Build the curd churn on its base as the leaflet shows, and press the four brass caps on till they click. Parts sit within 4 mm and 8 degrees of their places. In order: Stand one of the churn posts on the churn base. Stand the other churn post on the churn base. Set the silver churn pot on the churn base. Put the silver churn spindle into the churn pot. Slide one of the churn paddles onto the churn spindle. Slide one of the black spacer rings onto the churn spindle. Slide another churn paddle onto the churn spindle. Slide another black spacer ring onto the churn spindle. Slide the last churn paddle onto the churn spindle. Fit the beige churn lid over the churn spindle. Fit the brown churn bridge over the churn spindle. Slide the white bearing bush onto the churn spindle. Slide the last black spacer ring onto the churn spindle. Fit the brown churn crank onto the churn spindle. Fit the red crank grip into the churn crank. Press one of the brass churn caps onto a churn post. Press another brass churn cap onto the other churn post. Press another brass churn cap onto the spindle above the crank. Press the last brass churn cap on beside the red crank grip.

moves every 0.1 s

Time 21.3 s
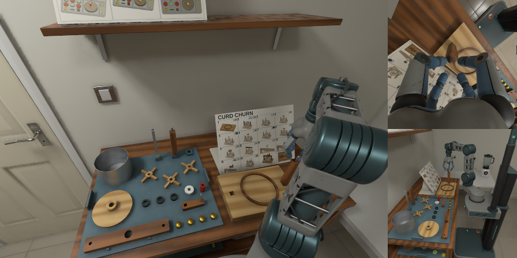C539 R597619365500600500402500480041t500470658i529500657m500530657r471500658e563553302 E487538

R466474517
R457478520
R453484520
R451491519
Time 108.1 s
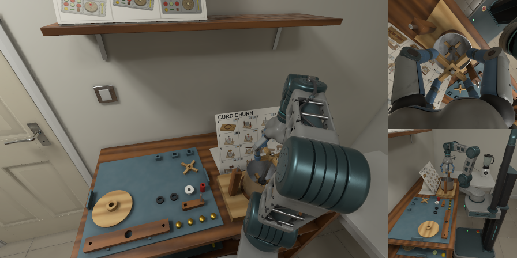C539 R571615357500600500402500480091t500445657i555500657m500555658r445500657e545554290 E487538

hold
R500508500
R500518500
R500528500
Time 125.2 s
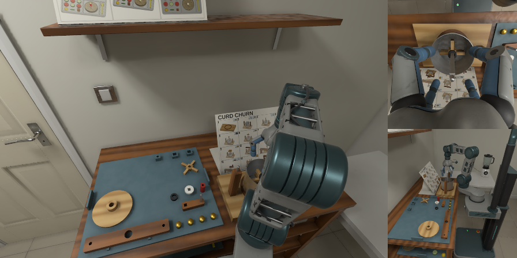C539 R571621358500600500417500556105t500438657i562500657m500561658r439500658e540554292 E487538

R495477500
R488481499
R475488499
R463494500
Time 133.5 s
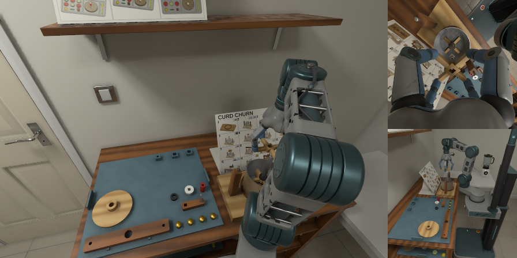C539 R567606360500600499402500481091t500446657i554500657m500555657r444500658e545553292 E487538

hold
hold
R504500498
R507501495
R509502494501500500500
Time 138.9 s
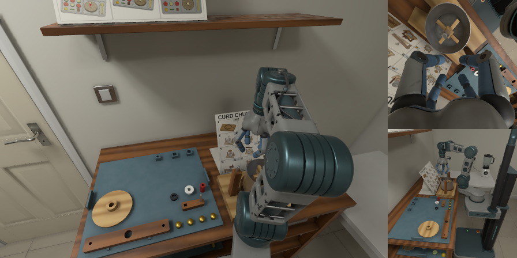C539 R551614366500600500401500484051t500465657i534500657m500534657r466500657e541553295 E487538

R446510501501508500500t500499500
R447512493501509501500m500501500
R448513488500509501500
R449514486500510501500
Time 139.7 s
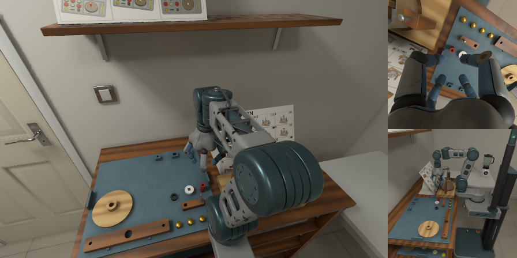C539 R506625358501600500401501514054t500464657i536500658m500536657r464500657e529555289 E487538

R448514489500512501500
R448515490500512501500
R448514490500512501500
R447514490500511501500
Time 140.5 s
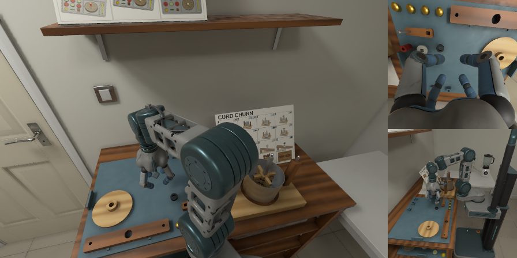C539 R462637348501600500411501546054t500464657i536500658m500536657r464500657e508552296 E487538

R448515488500507501500
R448514488500506502500
R448514488500505502500
R448514489
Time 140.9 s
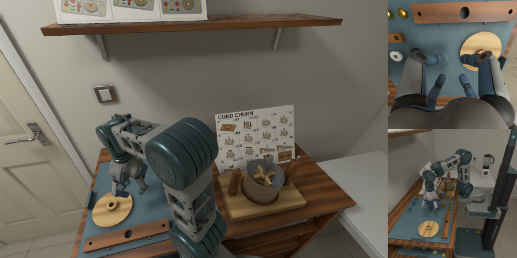C539 R440644342501600500416501555054t500464657i536500658m500536657r464500657e492553300 E487538

R449515489500501501500
R455516491
R463516493
R475517496
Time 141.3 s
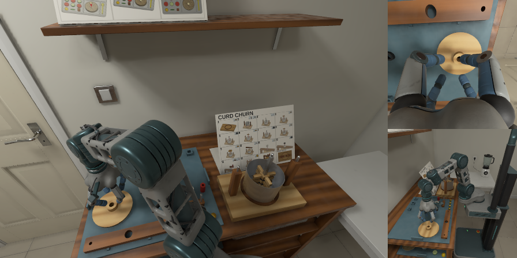C539 R421650338501600499417501556054t500464657i536500658m500536657r464500657e477557303 E487538

R485518498
R493515500
R498510500
R501506500
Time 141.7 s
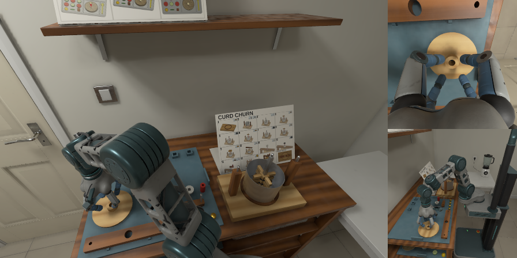C539 R417657337500600500417500556054t500464657i536500658m500536657r464500657e472560305 E487538

R501503500
R500502500
R500502500
hold
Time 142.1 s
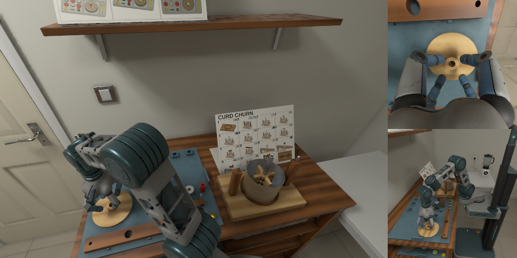C539 R417658337500600500417500556054t500464657i536500658m500536657r464500657e472560305 E487538

hold
hold
R501506500
R501512500
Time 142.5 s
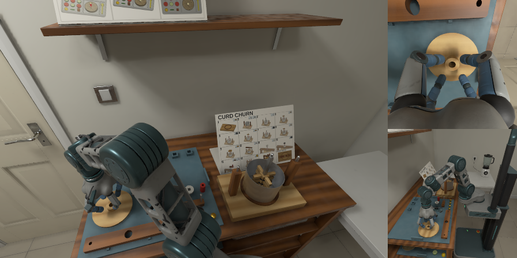C539 R417660337500600500417500555054t500464657i536500658m500536657r464500657e472560305 E487538

R501516500
R501515500
R500512500
R500509500
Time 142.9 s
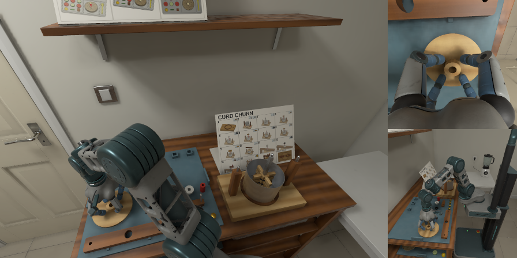C539 R417666337500600500417500555054t500464657i536500658m500536657r464500657e470562307 E487538

R500505500
hold
hold
Rt500504500i495500500m500495500r504500500
hold
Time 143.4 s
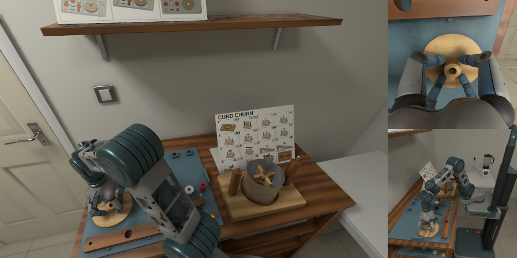C539 R417667337500600500417500555049t500466657i534500658m500534657r466500657e469562307 E487538

Rt500505500i495500500m500495500r504500500
Rt500505500i495500500m500495500r504500500
Rt500504500i495500500m500495500r504500500
Rt500505500i495500500m500495500r504500500
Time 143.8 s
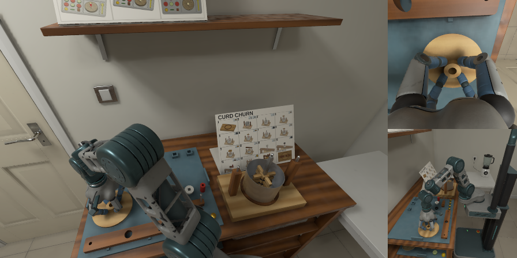C539 R417667337500600500417500555039t500472657i529500658m500529658r470500657e469562307 E487538

Rt500505500i495500500m500499500r504500500
Rt500499500i499500500r504500500
Rt500503498i494500497m500493497r505500498
Rt500509496i485500493m500483493r513500494
Rt500513494i479500490m500478490r519500491
Rt500510496i483500493m500483493r515500494
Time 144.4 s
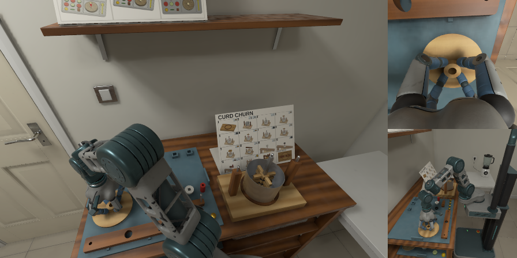C539 R417667337500600500417500556035t500474657i526500657m500527657r473500657e469562307 E487538

R500498500i484500493
R500492500
R501484500
R506479500
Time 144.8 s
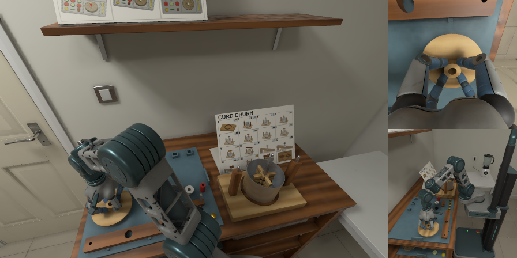C539 R417663337500600500417500555034t500474656i526500657m500527657r473500657e471561306 E487538

R513476501t500510496i483500492m500482492r516500493
R526475503t500511495i481500491m500480491r518500491
R539474505t500513495i478500490m500478490r520500491e533486488
R547474506500500499500t500513494i477500489m500477489r521500490e538487485
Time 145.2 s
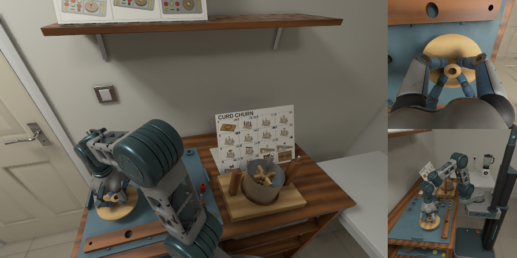C539 R427653339499600500417499556034t500474656i526500657m500527657r473500657e482556302 E487538

R550475505
R552477506i478500489
R553477506
R553476506
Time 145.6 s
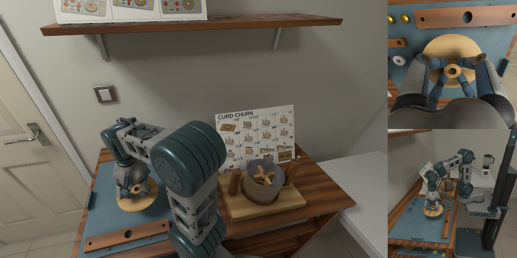C539 R449643341499600500417499555034t500474656i526500657m500527657r473500657e500552296 E487538

R552476506
R552476506
R552475506
R552475506
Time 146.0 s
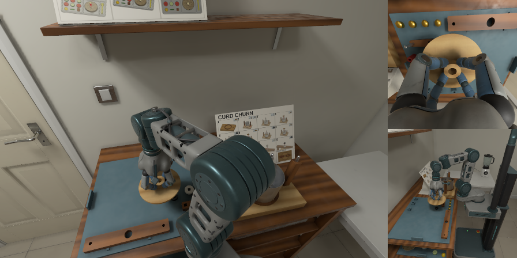C539 R471633343499600500417499555034t500475656i526500657m500527657r473500657e515554288 E487538

R552476506
R552476506
R552476506
R553476506
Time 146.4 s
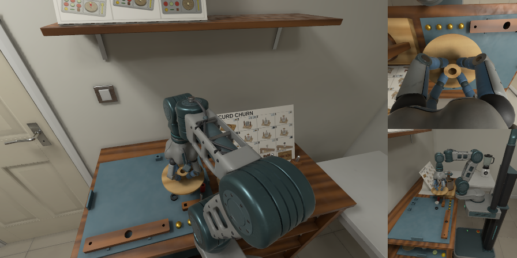C539 R492623346499600500417499555034t500475656i526500657m500527657r473500657e524557281 E487538

R553477506
R553478506
R553479506
R553479506
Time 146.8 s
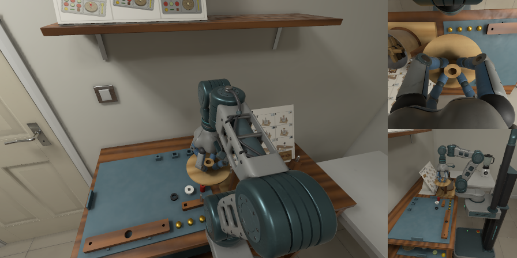C539 R515614348500600500417500556034t500475656i526500657m500527657r473500657e529559278 E487538

R553479506
R554480506
R555481506
R556482506
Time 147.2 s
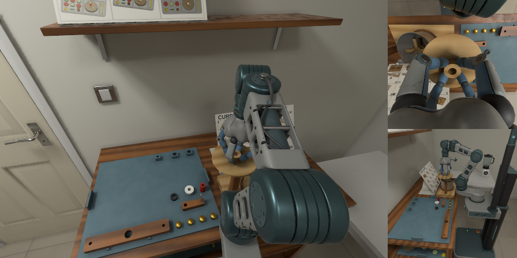C539 R537605350499600500417499555034t500475656i526500657m500527657r473500657e534558280 E487538

R556482506e506494515
R554484506t500512495i478501489r521501489
R551487506
R545491506
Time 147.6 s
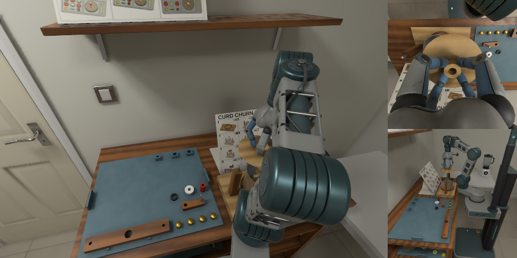C539 R559599353499600500417500555034t500475656i526500657m500527657r473500656e538555287 E487538

R536496507
R523503508
R513508508i478501489m500476489r521501490
R506509507
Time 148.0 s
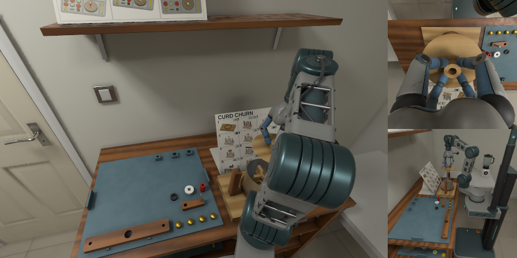C539 R570600356500600500417500555034t500475656i526500657m500527657r473500656e543554292 E487538

R501507505i478501489r521501490
R499505503i478501489r521501490
R499503501i478501489r521501490
R500502501i478501489r521501489
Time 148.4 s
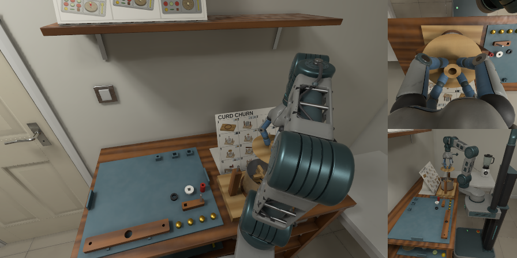C539 R571602357500600500417500555034t500475656i526500657m500527657r473500656e543553293 E487538

R500501501i478501489r521501489
R500501501i478501489r521501489
Ri478501489r521501490
Ri478501489r521501490
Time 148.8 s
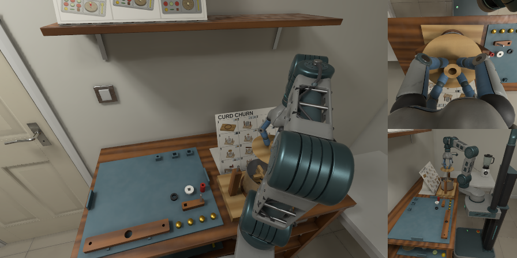C539 R571603357500600500417500555034t500475656i526500657m500527657r473500656e543553293 E487538

Ri478501489r521501490
Ri478502489r521502490
R500500500i478502489r521502490
R500501500i478502489r521502490
R499503500i478502489r521502490
R499504499i478502489r521502490
R500504499i478502489r521502490
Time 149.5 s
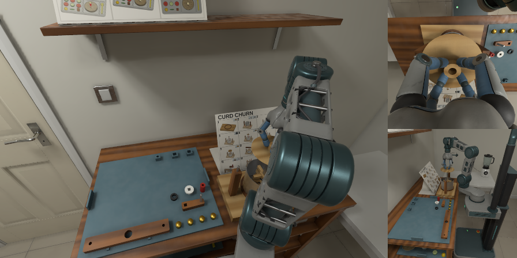C539 R570604357500600500417500555034t500475656i526500657m500527657r473500656e542553293 E487538

R500504500i478502489r521502490
R500505500i478502489m501476488r521502490
R500506500i478502489r521502490
R500507500i478502489m501476488r521502490
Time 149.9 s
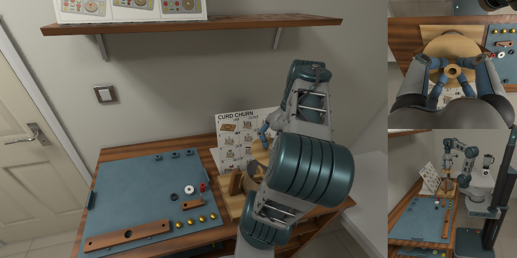C539 R571606357500600500417500555034t500475656i526500657m500527657r473500656e542554292 E487538

R500508500i478502489m501476488r521502490
R500509500i478502489m501476488r521502490
R500508500i478502489r521502490
R500505500i478502489m501476488r521502490
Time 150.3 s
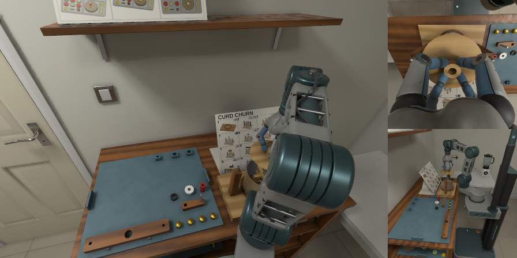C539 R571610357500600500417500555034t500475656i526500657m500527657r473500656e542554292 E487538

Ri477502489m501476488r521502490
Ri477502489m501476488r521502490
Rt500512496i478502489m501476488r521502490
R500501500i478502489m501476488r521502490
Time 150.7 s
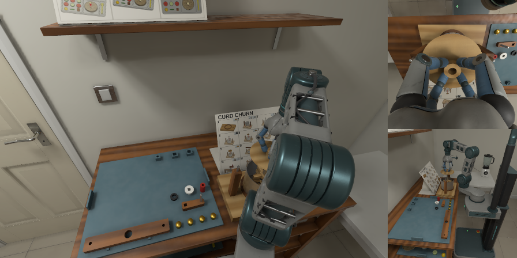C539 R571611357500600500417500555034t500474657i526500657m500527657r473500656e542554292 E487538

R500506500501500500500i478502489m501476488r521502490
R500513500t500512495i477502489r521502490
R500522500502500499500i477502489r521502490
R500528500503500499500i478502489r521502490
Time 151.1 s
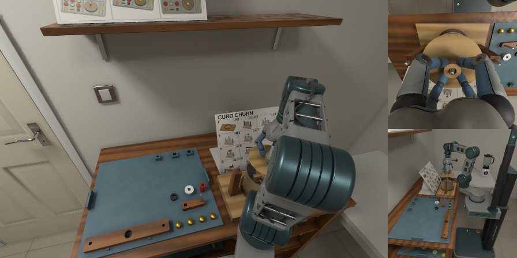C539 R571618358501600502417499555034t500474657i526500657m500527657r473500656e542554290 E487538

R500530500503500498500i478502489r521502490
R500528500503500499500i478502489r521502490
R500523500502500499500i478502489m501476489r521502490
R500517499i478502489m501476489r521502490
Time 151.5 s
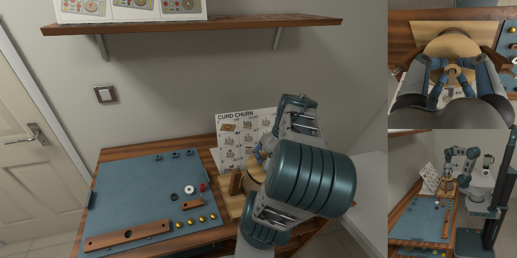C539 R571630358502600505417499555034t500474657i526500657m500527657r473500656e541554289 E487538

R499512500i478502489m501476489r521502490
R500508500501500500500i478502489m501476488r521502490
R500504500i478502489m501476488r521502490
R500501499i478502489m501476488r521502489
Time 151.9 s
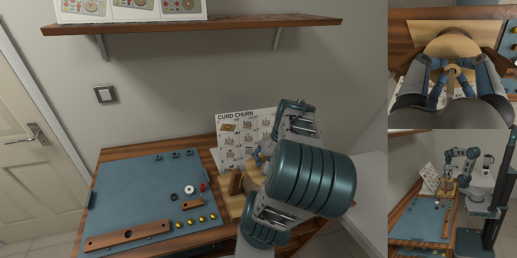C539 R571633358502600506417498555034t500474657i526500657m500527657r473500656e541554289 E487538

R499500497i478502489m501477489r521502490
R498500496i478502489m501477489r521502490
R499500496499500500500i478502489m501477489r521502490
R499501499498500500500i478502489m501477489r521502490
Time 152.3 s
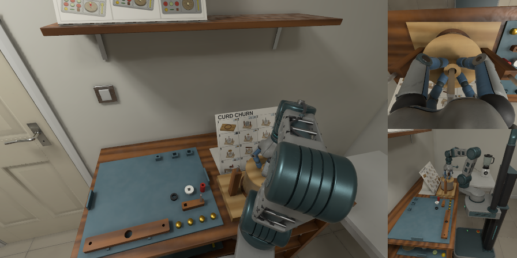C539 R570633356502600505417499556034t500474657i526500657m500527657r473500656e540555288 E487538

R500502502496500501500i478502489m501477489r521502490
R501503503495500502500i478502489m501477489r521502490
R501503502i478502489m501476489r521502490
R501502501i478502489m501477489r521502490
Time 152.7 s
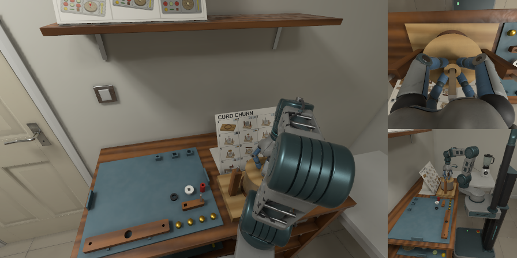C539 R570634357500600500417500556034t500474657i526500657m500527657r473500657e542554292 E487538

Ri478502490m501477489r521502490
Ri478502490m501477489r522502490
Ri478502490m501476489r522502490
Ri478502489m501476488r522502489
Rt500509496i483502492m501482492r517502492
Rt500503499i494501498m500494498r506501498
Rt500499500i501500500m500501500r499500500
Rt500497500i503500500m500503500r497500500
Rt500495500i505500500m500505500r495500500
